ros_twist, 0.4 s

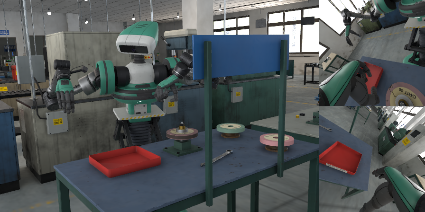R 373 -417 232, 0 1 -100, 100 1 0, 96, tips 15 -12 123, 21 106 124, 4 106 125, -13 107 122, -28 104 102. L 495 2 236, 0 -1 -100, 38 93 -1, 18, tips 17 -22 107, 18 -66 107, 6 -43 74, -10 -40 65, -21 -39 59. Base. Camera 1863 -479 475, -94 31 -17, 32 95 -4

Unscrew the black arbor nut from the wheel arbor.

right_twist: {linear: {x: 0.000, y: 0.000, z: 0.000}, angular: {x: 0.00, y: 0.00, z: 0.00}}
right_gripper: {position: 0.096}
right_thumb: {thumb_x: 0.000, thumb_y: 0.000, thumb_z: 0.000}
right_index: {index_x: 0.000, index_y: 0.000, index_z: 0.000}
right_middle: {middle_x: 0.000, middle_y: 0.000, middle_z: 0.000}
right_ring: {ring_x: 0.000, ring_y: 0.000, ring_z: 0.000}
right_little: {little_x: 0.000, little_y: 0.000, little_z: 0.000}
left_twist: {linear: {x: 0.003, y: 0.075, z: -0.063}, angular: {x: -0.01, y: 0.00, z: -1.65}}
left_gripper: {position: 0.016}
left_thumb: {thumb_x: 0.002, thumb_y: -0.017, thumb_z: 0.000}
left_index: {index_x: 0.002, index_y: 0.000, index_z: -0.001}
left_middle: {middle_x: 0.000, middle_y: 0.000, middle_z: 0.003}
left_ring: {ring_x: 0.000, ring_y: 0.001, ring_z: 0.002}
left_little: {little_x: -0.001, little_y: 0.003, little_z: 0.000}
cmd_vel: {linear: {x: 0.000, y: 0.000}, angular: {z: 0.000}}
